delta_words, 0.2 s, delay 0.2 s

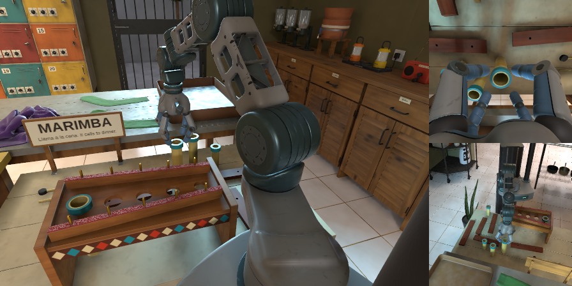R -125 410 768, 0 100 0, -89 0 46, 63, tips 0 -41 157, 42 0 157, 0 41 157, -41 0 157. Base. Camera 1302, 1 49 87, 100 -2 0

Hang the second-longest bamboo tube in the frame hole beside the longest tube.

R left 1 down 22 tipaway 0 open 1t500499500i500500500m500500499r500500500 B500500500
